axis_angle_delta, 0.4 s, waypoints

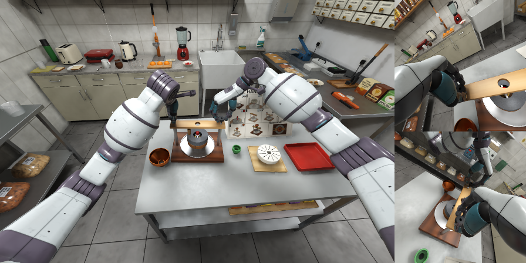R 703 -115 233, -1 0 -100, -1 100 0, 20, tips 22 37 153, 34 78 155, 9 77 154. L 702 125 232, 0 0 -100, -97 -26 0, 19, tips 21 -36 153, 34 -76 155, 9 -75 154. Base. Head 1 44. Camera 131 1 687, 72 1 -69, 1 -100 0

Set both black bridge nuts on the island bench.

right position: -1.5 -1.1 2.8; rotation: -0.05 0.00 -1.00 6.3; gripper: 0.5; thumb: 0.2 1.8 -0.6; index: -0.1 -0.9 -0.2; middle: 0.0 -0.8 -0.3
left position: -3.2 0.5 1.6; rotation: 0.00 0.00 -1.00 6.3; gripper: 0.5; thumb: 0.1 -1.1 -0.3; index: -0.1 0.8 -0.2; middle: 0.0 0.5 -0.2
base: 0.0 0.0 0.0
